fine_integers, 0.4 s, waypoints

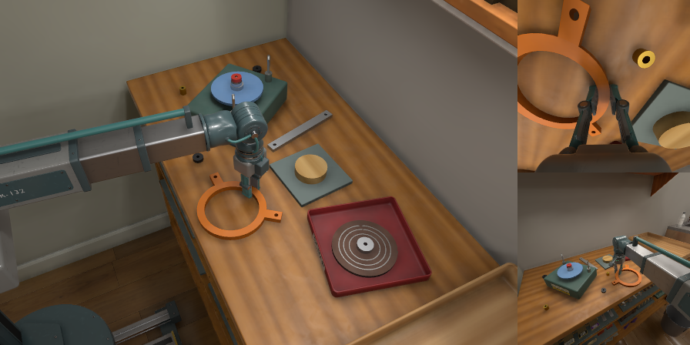R 719 -92 18, 0 0 -100, 90 43 0, 20. Base. Camera 419 -774 916, 28 60 -75, 90 -44 -1
71866,-9235,1756,16702,26595,36,1954,0,0,0

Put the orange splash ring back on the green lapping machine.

73930,-5768,15391,21349,23071,-25,0,-11,-2,0
